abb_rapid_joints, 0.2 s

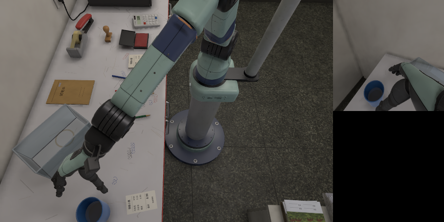R joints -63 32 -13 86 -16 18 76, 443 559 962, -3 52 -85, 100 6 0, 96, tips 15 -12 123, 21 106 124, 4 106 125, -13 107 122, -28 104 102. Camera 216 632 1529, 1 -49 -87, -100 -2 0
MoveAbsJ [-62.9,31.9,-13.1,85.9,-16.5,18.0,75.5], vmax, fine, tool0;
g_MoveTo 96.0;
Set_thumb [15.0,-12.0,123.1];
Set_index [21.1,105.7,124.2];
Set_middle [4.0,106.3,125.3];
Set_ring [-12.5,106.7,121.6];
Set_little [-28.1,104.4,102.2];

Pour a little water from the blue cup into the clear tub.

MoveAbsJ [-63.5,33.7,-13.7,85.1,-16.4,17.0,76.4], vmax, fine, tool0;
